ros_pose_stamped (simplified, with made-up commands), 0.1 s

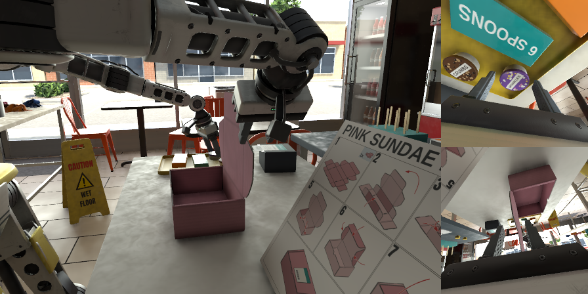R 560 -178 236, 1 69 -72, -100 2 1, 41. L 599 445 36, 32 7 -95, -22 98 0, 75. Base. Camera 385 -688 357, 20 95 -25, 98 -21 -2
right_pose: {position: {x: 0.5603, y: -0.1780, z: 0.2358}, orientation: {x: -0.648, y: 0.663, z: 0.265, w: 0.263}}
right_gripper: {position: 0.0408}
left_pose: {position: {x: 0.5986, y: 0.4448, z: 0.0359}, orientation: {x: -0.108, y: 0.981, z: 0.017, w: 0.163}}
left_gripper: {position: 0.0746}
base: {forward: 0.0000, left: 0.0000, turn_left: 0.000}

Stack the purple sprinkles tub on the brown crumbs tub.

left_pose: {position: {x: 0.5984, y: 0.4447, z: 0.0325}, orientation: {x: -0.108, y: 0.981, z: 0.017, w: 0.163}}
base: {forward: -0.0001, left: 0.0001, turn_left: 0.000}
